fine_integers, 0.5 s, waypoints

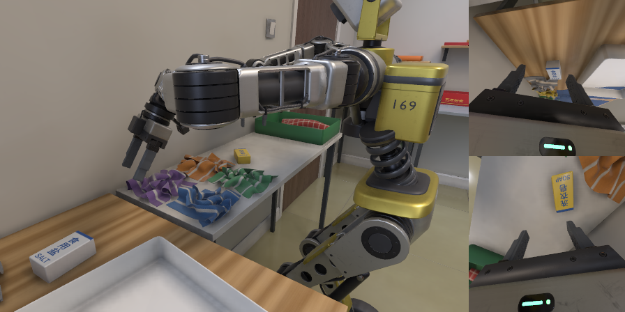R 456 -117 135, 0 0 -100, 65 76 0, 76. L 400 463 150, 16 48 -86, -95 32 1, 82. Base. Camera -150 805 413, 57 -75 -35, -79 -61 1
45634,-11665,13532,-10959,-29415,64,7599,40042,46276,15040,-15635,21739,4351,8169,0,0,0

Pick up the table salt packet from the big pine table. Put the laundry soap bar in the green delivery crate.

45873,-5126,7062,-11238,-29319,46,7598,41009,56306,7148,-18667,16681,7800,8469,4,0,1
